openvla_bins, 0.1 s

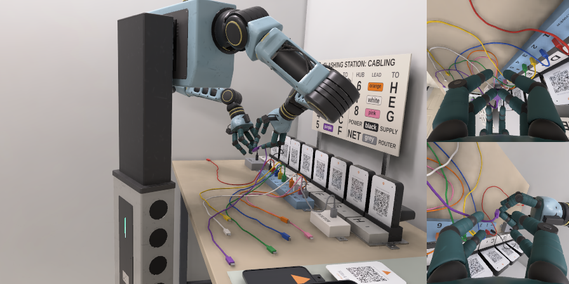R 179 -13 1266, -43 58 69, -39 -81 44, 44, tips 19 -30 131, 19 31 131, -19 30 131, -19 -30 131. L 136 26 1342, 29 91 -31, 82 -7 57, 15, tips 18 16 131, 19 -15 131, -19 -8 129, -19 7 128. Base. Camera 407, 3 -98 -18

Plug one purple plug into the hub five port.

126 131 132 132 128 129 79 128 128 128 128 128 128 128 128 128 128 129 128 128 128 128 128 128 128 35 128 128 128 128 128 128 128 128 128 128 128 128 128 128 128
